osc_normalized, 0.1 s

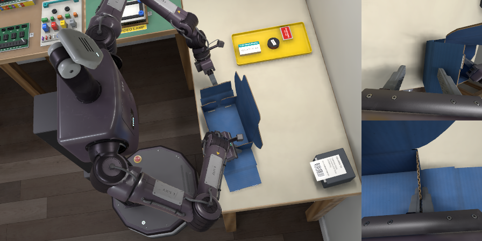R 477 -60 21, 49 6 -87, 11 -99 0, 2. L 430 235 94, 21 -55 -81, 10 -81 58, 66. Base. Camera 380 -557 1561, -7 40 -91, 98 -13 -14

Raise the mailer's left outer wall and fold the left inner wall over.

[0.000, 0.000, 0.000, 0.000, 0.000, 0.000, 1.00, 0.016, -0.085, 0.003, -0.003, -0.039, 0.015, -0.37, 0.000, 0.000, 0.000]
